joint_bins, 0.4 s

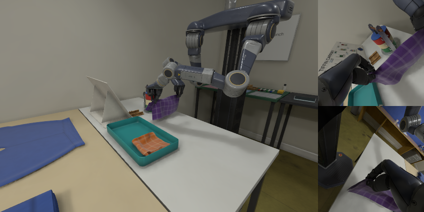R joints -25 -14 36 125 46 -114 -84, 243 -165 147, 0 -6 -100, -4 100 -6, 0, tips 15 38 125, 24 47 125, 6 48 126, -10 43 56, -22 41 51. L joints 5 45 -64 74 61 -57 -39, 451 -147 146, 9 -12 -99, -5 99 -13, 0, tips 15 -39 125, 24 -50 125, 6 -48 126, -10 -43 56, -22 -42 51. Torso joints 670. Base. Camera 901 588 399, -52 -79 -32, -84 55 0

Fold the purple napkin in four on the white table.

112 110 96 117 105 176 144 1 128 128 128 128 128 128 128 128 128 128 128 128 128 128 128 158 94 128 125 152 147 66 0 128 128 128 128 128 128 128 128 128 128 128 128 128 128 128 128 128 128 128
